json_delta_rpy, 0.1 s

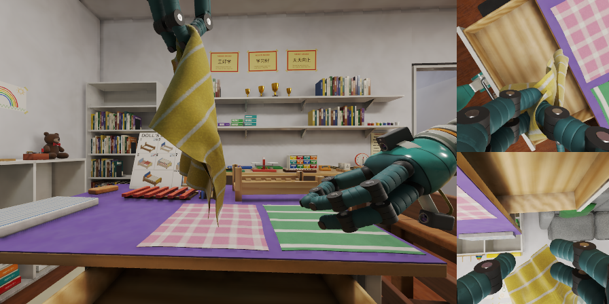R 426 -98 896, 0 91 -42, -100 0 1, 29, tips 0 -24 145, 12 23 146, -12 23 146. L 417 77 1108, 2 8 -100, 85 -53 -2, 0, tips 0 7 146, 12 -1 147, -12 -2 147. Base. Head 3 0. Camera 183 5 962, 100 5 0, 5 -100 0

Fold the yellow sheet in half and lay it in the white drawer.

{"left": {"position": {"x": -0.4, "y": 0.1, "z": -0.4}, "rotation": {"roll": -0.6, "pitch": 0.4, "yaw": -3.5}}}
